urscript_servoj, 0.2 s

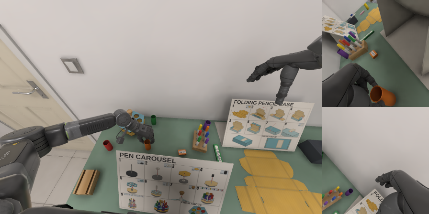R joints 88 70 -51 117 87 -92 30, 405 -301 459, 0 0 -100, 97 26 0, 96, tips 15 -12 123, 21 106 124, 4 106 125, -13 107 122, -28 104 102. L joints 54 46 -80 100 90 -50 -48, 378 111 74, 0 0 -100, -1 100 0, 17, tips 15 -24 124, 15 -68 125, 6 -44 69, -10 -40 61, -21 -39 56. Torso joints 397. Base. Head 5 46. Camera 72 6 690, 69 6 -72, 9 -100 0
servoj([1.5375, 1.2257, -0.8976, 2.0379, 1.5153, -1.5970, 0.5225]) # right
rq_move(0) # right
set_thumb([0.015, -0.012, 0.123]) # right
set_index([0.021, 0.106, 0.124]) # right
set_middle([0.004, 0.106, 0.125]) # right
set_ring([-0.013, 0.107, 0.122]) # right
set_little([-0.028, 0.104, 0.102]) # right
servoj([0.9361, 0.8090, -1.3888, 1.7493, 1.5644, -0.8712, -0.8296]) # left
rq_move(211) # left
set_thumb([0.015, -0.024, 0.124]) # left
set_index([0.015, -0.068, 0.125]) # left
set_middle([0.006, -0.044, 0.069]) # left
set_ring([-0.010, -0.040, 0.061]) # left
set_little([-0.021, -0.039, 0.056]) # left
set_torso([0.397])
set_base([0.000, 0.000, 0.0000])
set_head([0.0878, 0.8034])

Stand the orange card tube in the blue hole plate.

servoj([0.9679, 0.8314, -1.3724, 1.7993, 1.5619, -0.8984, -0.7681]) # left
rq_move(250) # left
set_thumb([0.016, -0.036, 0.121]) # left
set_index([0.016, -0.058, 0.122]) # left
set_middle([0.006, -0.044, 0.066]) # left
set_ring([-0.010, -0.040, 0.059]) # left
set_little([-0.021, -0.039, 0.054]) # left
set_base([0.000, 0.000, 0.0001])
set_head([0.0879, 0.8020])
